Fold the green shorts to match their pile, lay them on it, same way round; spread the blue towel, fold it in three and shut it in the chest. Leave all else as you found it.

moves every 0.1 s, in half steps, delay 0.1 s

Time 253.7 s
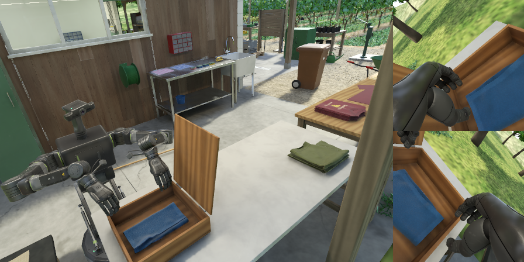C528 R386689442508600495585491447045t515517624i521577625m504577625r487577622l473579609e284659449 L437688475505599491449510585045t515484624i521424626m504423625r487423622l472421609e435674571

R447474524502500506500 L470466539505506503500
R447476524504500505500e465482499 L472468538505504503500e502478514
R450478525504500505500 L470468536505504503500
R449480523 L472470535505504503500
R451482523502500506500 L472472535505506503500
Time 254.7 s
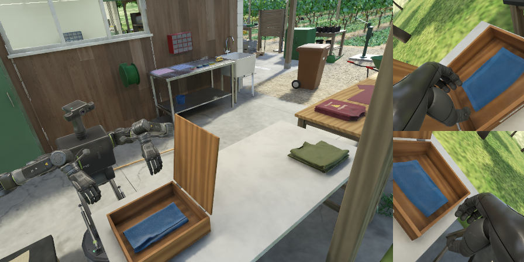C528 R364681452501600499585498447045t515517624i521577625m504577625r487577622l473579609e268655449 L426677491501600499455501589045t515484624i521424626m504423625r487423622l472421609e435668578

R465494514 L481484524
R477494510501500502500 L489488518501502502500
hold
hold
hold
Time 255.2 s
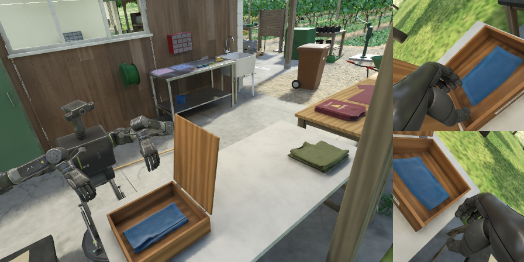C528 R359680454500600500585500447045t515517624i521577625m504577625r487577622l473579609e264655449 L423675494500600500456500590045t515484624i521424626m504423625r487423622l472421609e436667580

hold
hold
hold
R498498504
hold
hold
R498498501
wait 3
Le500516484
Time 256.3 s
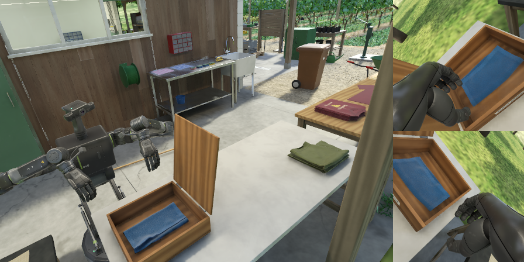C528 R359680454500600500585500447045t515517624i521577625m504577625r487577622l473579609e265654449 L423675494500600500456500590045t515484624i521424626m504423625r487423622l472421609e435667580

Le499528474
L497498500e498538467
Le497536469
R493498501 L491496511499502498500
R484498500500502500500 L483492523497506497500
